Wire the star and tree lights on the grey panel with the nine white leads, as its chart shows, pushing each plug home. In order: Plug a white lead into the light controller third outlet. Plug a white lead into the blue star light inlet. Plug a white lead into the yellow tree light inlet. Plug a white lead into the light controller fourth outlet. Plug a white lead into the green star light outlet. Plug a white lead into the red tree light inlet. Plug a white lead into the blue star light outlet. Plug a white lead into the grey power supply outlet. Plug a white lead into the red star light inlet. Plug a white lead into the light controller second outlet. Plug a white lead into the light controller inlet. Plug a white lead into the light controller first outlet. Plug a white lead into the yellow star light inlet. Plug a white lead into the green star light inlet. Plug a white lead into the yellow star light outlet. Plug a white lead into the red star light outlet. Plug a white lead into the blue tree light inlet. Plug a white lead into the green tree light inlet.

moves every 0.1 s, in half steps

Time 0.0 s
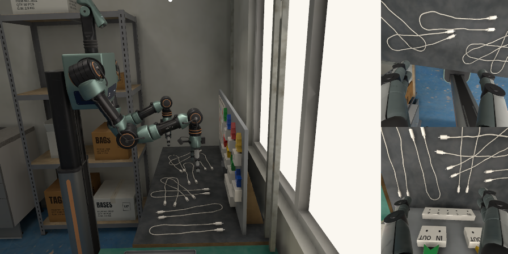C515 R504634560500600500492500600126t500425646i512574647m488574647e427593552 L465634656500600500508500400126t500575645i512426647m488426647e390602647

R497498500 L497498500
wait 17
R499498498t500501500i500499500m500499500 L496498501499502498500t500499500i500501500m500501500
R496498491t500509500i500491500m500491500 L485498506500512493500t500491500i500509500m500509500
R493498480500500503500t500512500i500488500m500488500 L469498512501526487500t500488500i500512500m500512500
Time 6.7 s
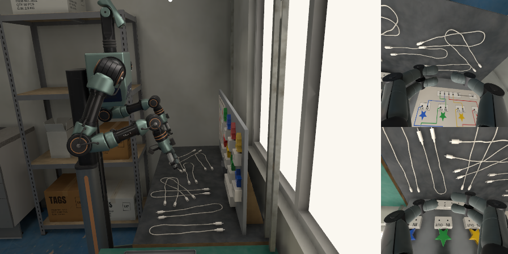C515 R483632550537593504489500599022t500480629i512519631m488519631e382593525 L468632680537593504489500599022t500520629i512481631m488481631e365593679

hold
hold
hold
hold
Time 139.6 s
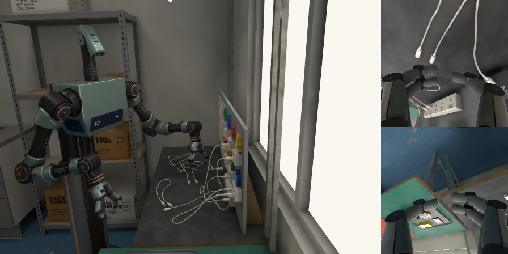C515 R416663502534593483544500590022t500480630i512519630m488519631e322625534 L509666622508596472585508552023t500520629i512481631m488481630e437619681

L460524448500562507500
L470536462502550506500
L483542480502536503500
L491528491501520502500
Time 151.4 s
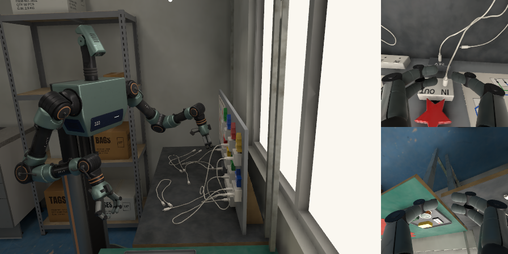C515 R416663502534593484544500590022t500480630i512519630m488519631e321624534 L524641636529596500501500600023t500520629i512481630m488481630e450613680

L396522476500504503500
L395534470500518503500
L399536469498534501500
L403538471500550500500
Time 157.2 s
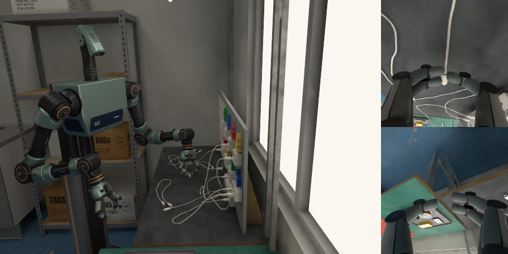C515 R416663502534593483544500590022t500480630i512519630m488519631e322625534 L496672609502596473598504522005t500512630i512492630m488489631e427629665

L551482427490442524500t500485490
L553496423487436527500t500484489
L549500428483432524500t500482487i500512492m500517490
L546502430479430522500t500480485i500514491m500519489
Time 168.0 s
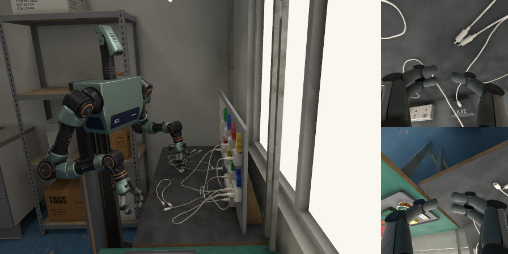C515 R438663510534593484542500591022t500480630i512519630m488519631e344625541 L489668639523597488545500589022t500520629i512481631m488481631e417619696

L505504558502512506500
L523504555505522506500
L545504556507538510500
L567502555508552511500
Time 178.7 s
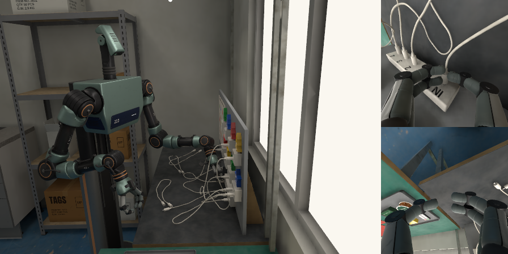C515 R438663510534593484542500591022t500480630i512519630m488519631e343625541 L536674590524578443501559581004t500513631i512494631m488490632e450632657

L517496503t500480485i500514490m500517489
L518496502t500479484i500516489m500519488
L520496500t500478483m500520487
L518496502
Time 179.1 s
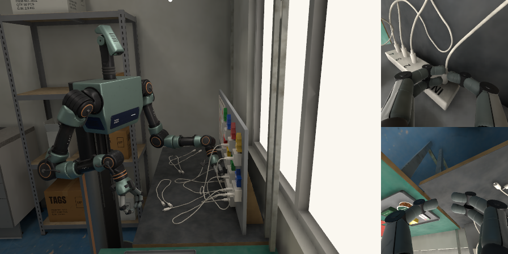C515 R438663510534593484542500591022t500480630i512519630m488519631e343625541 L538674590524578443501559581004t500513631i512494631m488490632e452631657

hold
hold
L506498501
L498500501
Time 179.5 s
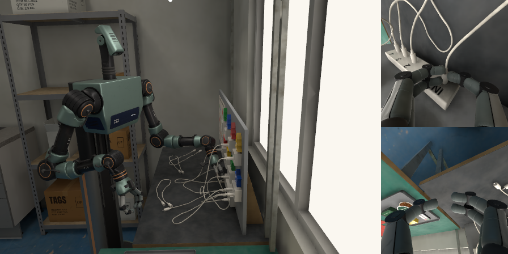C515 R438663510534593484542500591022t500480630i512519630m488519631e343625541 L538674590525578443501559581004t500513631i512494631m488490632e452631657

L494500499
L492500499
Lt500479485i500515490m500518489
Lt500478483i500517488m500520487
hold
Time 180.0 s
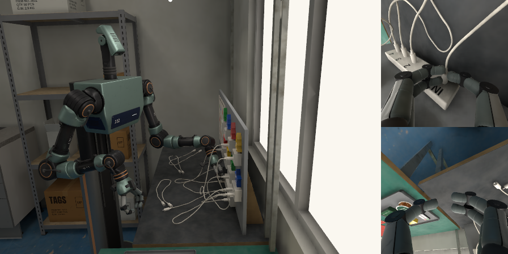C515 R439663510534593484542500591022t500480630i512519630m488519631e344625541 L538674590525578443501559581004t500513631i512494631m488490632e450631657

hold
L496500501
L497500500
Lt500484488i500510492m500513491
L497500500t500497496i500497497m500501496
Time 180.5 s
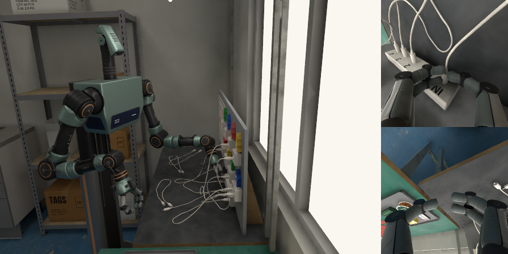C515 R438663510534593484542500591022t500480630i512519630m488519631e343624541 L538674590525578443501559581004t500513631i512494631m488490632e451631657

Lt500506498i500489499m500492498
L497498500t500508499i500487500m500491499
Lt500509500i500488501m500491500
Lt500504501i500495501m500496501
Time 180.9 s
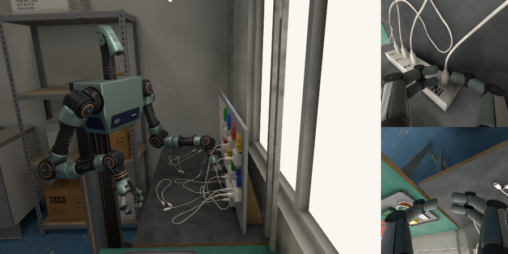C515 R438663510534593484542500591022t500480630i512519630m488519631e343625541 L537674590525578443501559581023t500520629i512481630m488481630e451631657

Lt500501500m500499500
Lt500499500i500501500
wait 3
L480486510
L458474518
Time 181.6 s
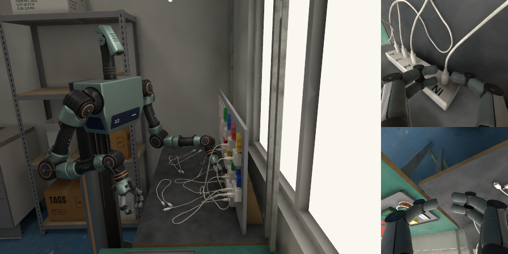C515 R438663510534593484542500591022t500480630i512519630m488519631e343625541 L536673591525578443501559581023t500520629i512481631m488481630e450632657

L430472519
L412474514
L397480508
L393482506
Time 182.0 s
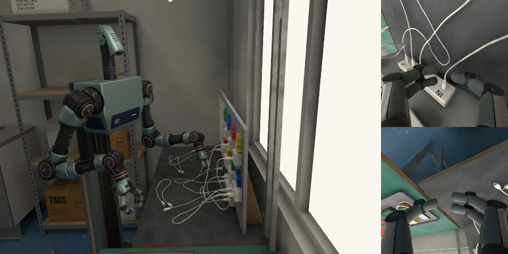C515 R438663510534593484542500591022t500480630i512519630m488519631e343624541 L520668594525578443501558581022t500520629i512481631m488481630e435633663

L392486504
L393486508500502503500
L393488516501504504500
L398488526502506506500
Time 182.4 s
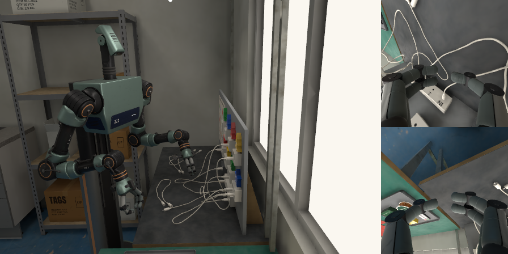C515 R438663510534593484542500591022t500480630i512519630m488519631e344625541 L498665596524579443501558581022t500520629i512481631m488481630e414631665

L400490540513516511500
L410492553527528513500
L434492565541536510500
L458494575551540503500
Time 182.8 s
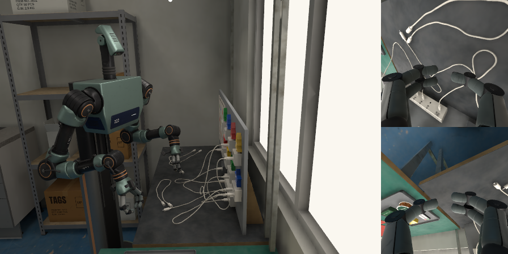C515 R438663510534593484542500591022t500480630i512519630m488519631e344625541 L481664604512586451509548587022t500520629i512481631m488481630e404627668

L502494575554538493500
L537494572552536483500
L558496564539530465500
L563498553522522455500
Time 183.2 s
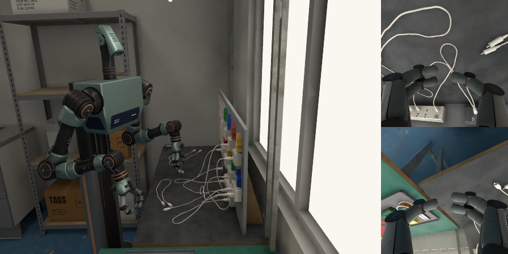C515 R438663510534593484542500591022t500480630i512519630m488519631e344625541 L482663620511598481534514593022t500520629i512481631m488481630e407629665

L557498548510514459500
L547498538500506473500
L528498522
L512500506
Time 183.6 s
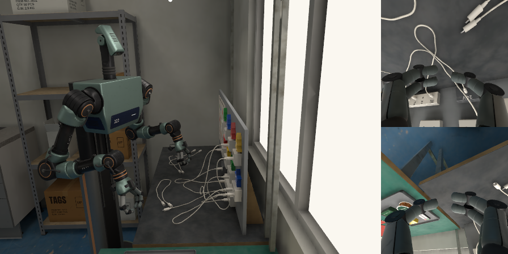C515 R438663510534593484542500591022t500480630i512519630m488519631e343625541 L493663629533593484544500590022t500520629i512481631m488481630e410625682

hold
hold
hold
R498490501e500492500 L500490503e498492501
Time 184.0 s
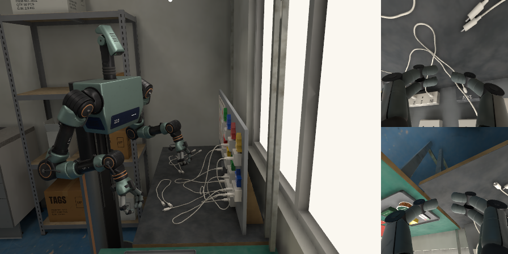C515 R438663510534593484542500591022t500480630i512519630m488519631e344625541 L494663628533593484544500590022t500520629i512481631m488481630e410625682

R501478502e500480500 L501478502e498478501
R500464500e500464500 L500464500e497464500
R500452500e500456497 L500452500e500456500
R498442501e501454494 L500442500e504454505
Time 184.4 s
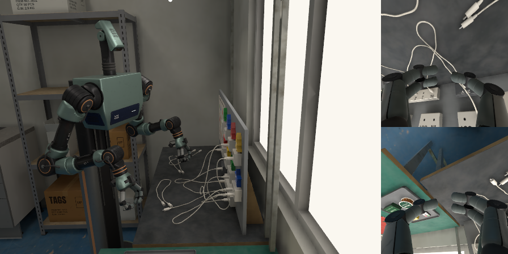C515 R438656510534593484542500591022t500480630i512519630m488519631e344618540 L494656628533593484544500590022t500520629i512481631m488481630e411619682

R498444501e502454496 L500444500e502454503
R500448500e500454497 L500448500e500454500
R500452500e500454497 L498452501e498454501
R500454500e500456500 L500454500e498454501
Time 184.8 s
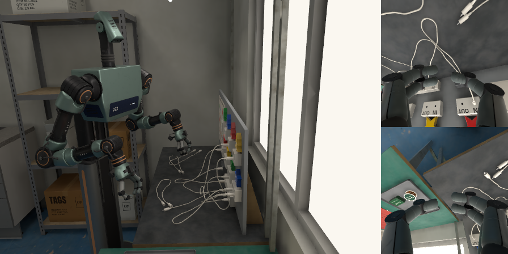C515 R438645510534593484542500591022t500480630i512519630m488519631e344609540 L494645628533593484544500590022t500520629i512481631m488481630e411609682

R500456500e500456500 L498456501e497456500
R498456501e500456503 L500456500e497456500
R498456501e498456501 L500454500e497454500
R498458501e500456503 L500458500e497456500
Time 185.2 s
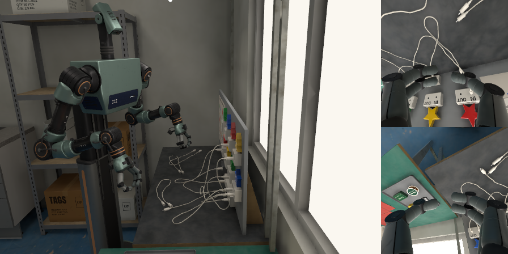C515 R438636510534593484542500591022t500480630i512519630m488519631e344600540 L494636628533593484544500590022t500520629i512481631m488481630e411600682

R500464500e501456504 L498464501e493456497
R500474500e499464506 L498476501e492464496
hold
hold
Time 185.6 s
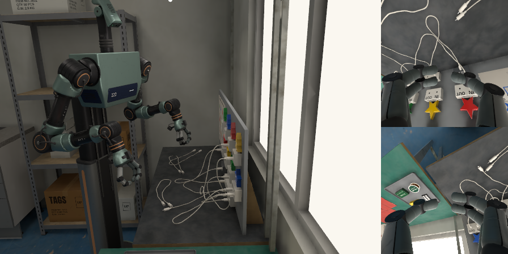C515 R438631510534593484542500591022t500480630i512519630m488519631e344593541 L494631628533593484544500590022t500520629i512481631m488481630e410593682

hold
L500496500
hold
B500502503
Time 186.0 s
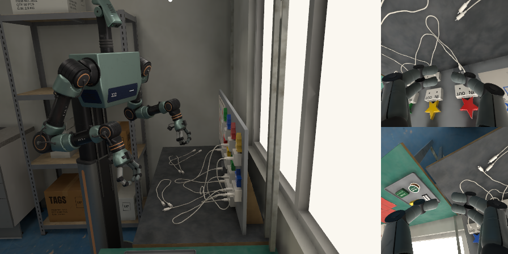C515 R438631510534593484542500591022t500480630i512519630m488519631e344593541 L494631628533593484544500590022t500520629i512481631m488481630e411593682

B498510512
B494524528
B490538544
B486550559
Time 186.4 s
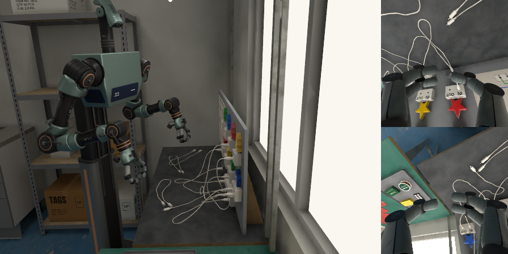C515 R446632520535593488535499593022t500480630i512519630m488519631e350593546 L493631642534593487537499593022t500520629i512481631m488481630e407593692

B484556567
B482561572
B482562574
B483559571
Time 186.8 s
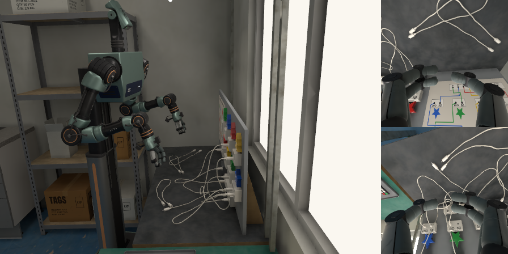C515 R465631561537593494516500599022t500480630i512519630m488519631e365593564 L487631689536593493518500598022t500520629i512481631m488481630e392593718

B486549561
L498498494502500499500 B488540550
B492527534
B497513516
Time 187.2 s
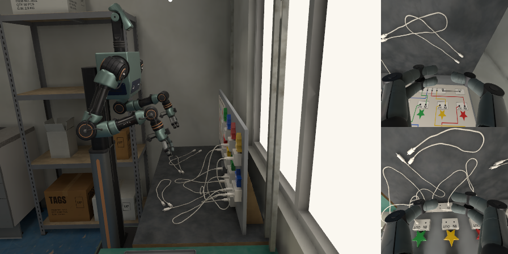C515 R473631590538593499502501600022t500480630i512519630m488519631e374593578 L476632721537593498503501600022t500520629i512481631m488481630e378593734

hold
hold
L504498495
hold
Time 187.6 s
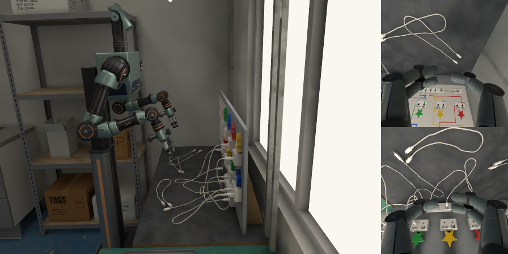C515 R474632589537593500501500600022t500480630i512519630m488519631e375593579 L476631720537593499503500600022t500520629i512481631m488481630e377593734

hold
hold
hold
hold
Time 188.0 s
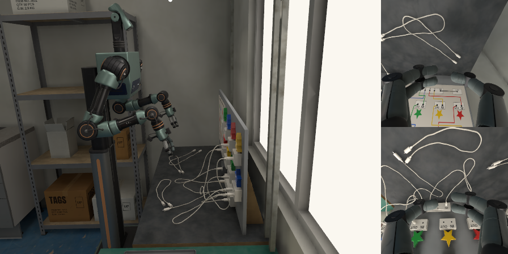C515 R473631591538593499501500600022t500480630i512519630m488519631e375593579 L475631722537593499503500600022t500520629i512481631m488481630e377593735

R497518482501508502500t500497500i500502500m500503500
R494538467501516504500t500488501i500511500m500511500
R489558451504530509500t500484505i500519509m500519509
R487570441505542511500t500482512i500521515m500521515
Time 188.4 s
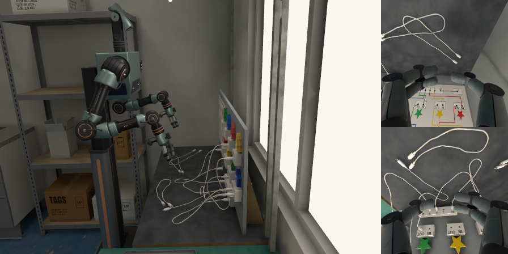C515 R472638585534594497512499599040t500471631i512528633m488528633e375591572 L476631721537593499503500600022t500520629i512481631m488481630e377593735

R485578432508554514500t500481514i500516513m500516513
R486582429511560515500t500487510m500509507
R491582430512562513500i500506503m500506503
R498584432512562513500m500504501
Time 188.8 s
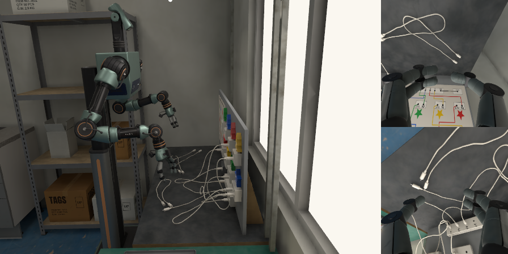C515 R470655571522597492550495586076t500452645i512545646m488546646e379588562 L476631721537593499503500600022t500520629i512481631m488481630e377593735

R517578441513556511500
R533574454513548508500t500499500
R543558471509534506500
R542538490505522504500
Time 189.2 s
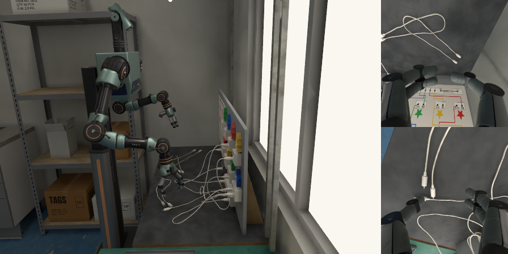C515 R475670561513599494577493564080t500451646i512548647m488548646e390592562 L476631721537593499503500600022t500520629i512481631m488481630e377593735

R527516500
R508504501500504500500
hold
hold
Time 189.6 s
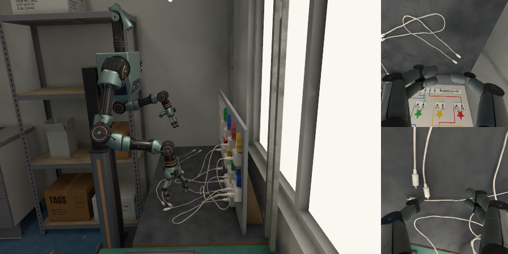C515 R478673560512599495580493560080t500451646i512548647m488548646e394594564 L476631721537593499503500600022t500520629i512481631m488481630e377593735

hold
R500498500
hold
R500496500
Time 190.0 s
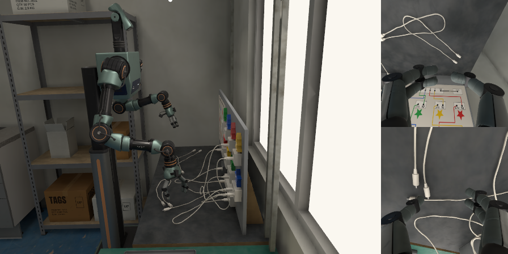C515 R478673560513599495580493560080t500451646i512548647m488548646e394594564 L476631721537593499503500600022t500520629i512481631m488481630e377593735

R500496500
R500498500
hold
hold
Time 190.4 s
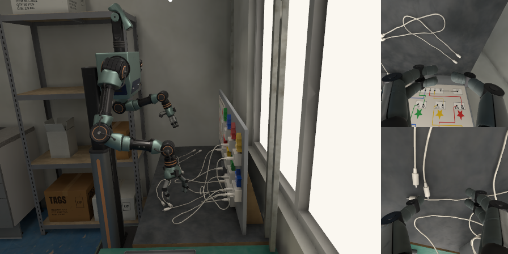C515 R479673560512599495580493560080t500451646i512548647m488548646e395594564 L476631721537593499503500600022t500520629i512481631m488481630e377593735

R497510500499502498500
R496524498500506497500
R496530498
R498526501500502500500
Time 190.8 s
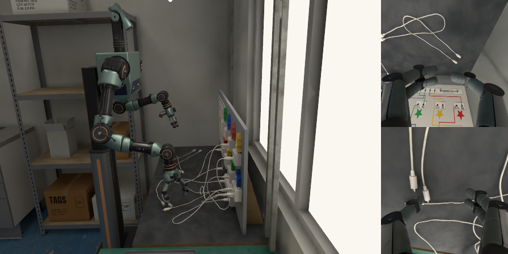C515 R478677560513599494581492558080t500451646i512548647m488548646e395595565 L476631721537593499503500600022t500520629i512481631m488481630e377593735

R502518503
R506512505
R508508504
R507508507t500501500m500499500
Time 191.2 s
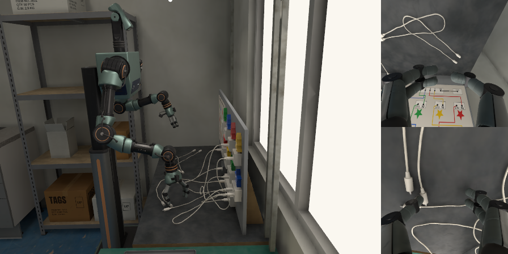C515 R479680561513599494581493558081t500449645i512548647m488548646e397596568 L476631721537593499503500600022t500520629i512481631m488481630e377593735

R507508507t500507500i500496500m500496500
R510506507t500509500i500495500m500495500
R511508509
R511512509t500510500i500496500m500496500
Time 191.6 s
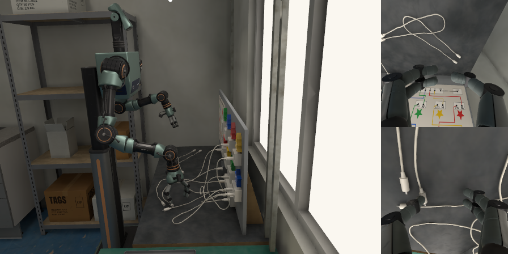C515 R481679562512599493581494558074t500453645i512544647m488544646e399597570 L475631721537593499503500600022t500520629i512481631m488481630e377593735

R510514510t500509501i500495500m500495500
R513516511
R513518511t500508501i500498500m500498500
R513518511i500501500m500501500
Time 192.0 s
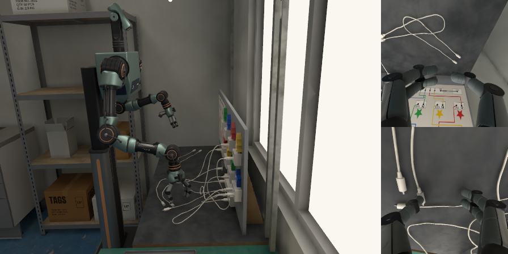C515 R482680563511599491581496558073t500450645i512540647m488540646e401598572 L475631721537593499503500600022t500520629i512481631m488481630e377593735

R507512507i500501500m500501500
R502506503
R496502501503500493500t500511501
R494498502499500491500
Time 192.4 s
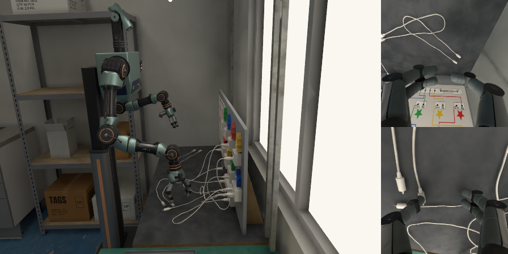C515 R483679563511599491581496558072t500452645i512541647m488540646e401598572 L475631721537593499503500600022t500520629i512481631m488481630e377593735

R491498501494502492500
R491496501491502494500
R490496500489500495500t500505500i500499500m500498500
R489496498489500495500
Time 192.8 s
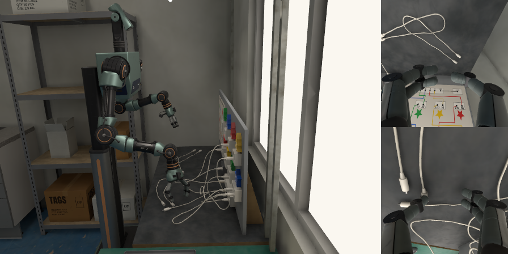C515 R481679563514598485581497558064t500459646i512541647m488540646e397598574 L476631721537593499503500600022t500520629i512481631m488481630e377593735

R488496497490500497500t500503500i500498500
R488496497490500497500t500503499i500497499m500498499
Rt500497496i500501495m500501495
Rt500501491i500493484m500493484
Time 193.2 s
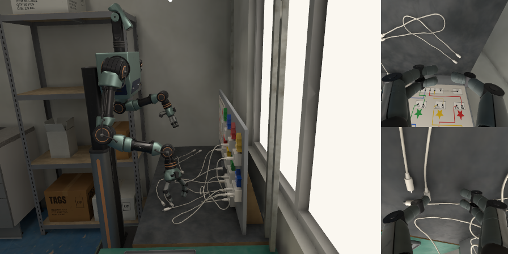C515 R479678562516597479581499558059t500462644i512538645m488538645e394598576 L476631721537593499503500600022t500520629i512481631m488481630e377593735

Rt500505486i500493485m500493485
Rt500509488i500491490m500492490
Rt500507492i500490497m500491497
Rt500504497i500489499m500489499
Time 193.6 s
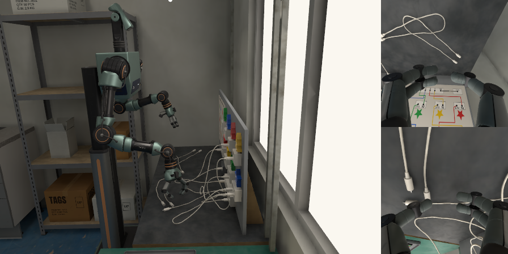C515 R479678562516597479581499558039t500470630i512526631m488527631e394598576 L476631721537593499503500600022t500520629i512481631m488481630e377593735

Rt500503499i500494500m500495500
Rt500505500i500495500m500495500
Rt500509500i500497500m500497500
Rt500505500
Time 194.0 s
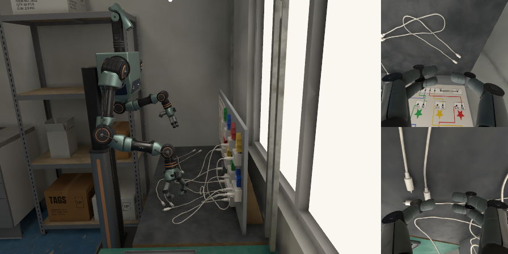C515 R479678562516597479581499558026t500477630i512520631m488520631e394598576 L476631721537593499503500600022t500520629i512481631m488481630e377593735

Rt500504500
Rt500499499i500498499m500499499
R493500497496504505500t500507496i500493497m500493497
R482504488492510513500t500501499i500499499m500499499
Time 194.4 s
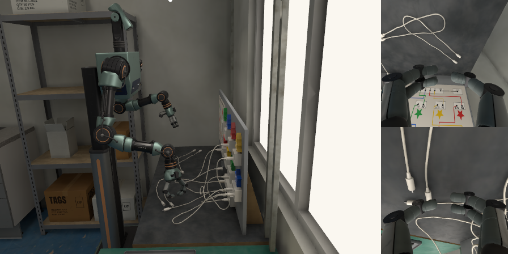C515 R478678561513597478582502557019t500481627i512516629m488517629e395598576 L476631721537593499503500600022t500520629i512481631m488481630e377593735

R473510483490512517500t500506498i500496498m500495498
R468516476489512515500t500499503i500504502m500503502
R470520479492510513500t500499502
R479524485
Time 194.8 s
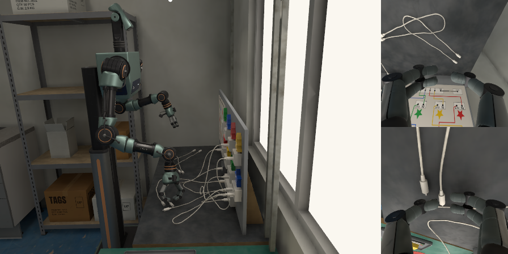C515 R473682557501596471586514550020t500481629i512518630m488518630e397599577 L476631721537593499503500600022t500520629i512481631m488481630e377593735

R487524492
R493518497
R497512500
hold
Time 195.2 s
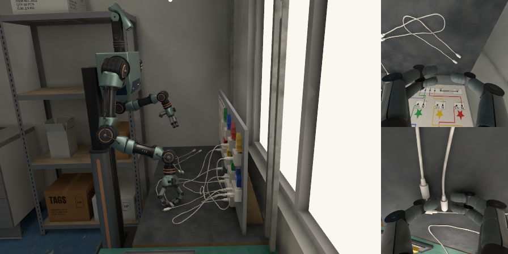C515 R472685556501596471586514550021t500480629i512518629m488519631e398599578 L476631721537593499503500600022t500520629i512481631m488481630e377593735

Ri500501501
R497504500498500501500t500504500i500498501m500497500
Rt500506500i500497501m500495500
Rt500505500m500495500
